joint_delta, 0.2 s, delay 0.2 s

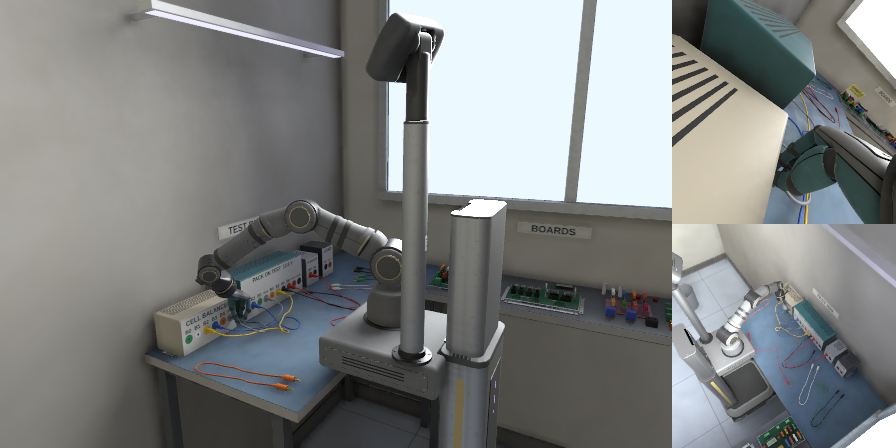R joints -15 57 10 69 -38 78 145, 532 89 51, 9 3 -100, -26 -96 -5, 0, tips 11 32 105, 19 44 106, 3 42 106. Torso joints 577. Base. Camera -379 997 625, 51 -83 -22, -86 -51 -2

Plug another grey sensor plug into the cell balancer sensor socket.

R497516498475498500497500t503517493i498487494m501492496 B500500500
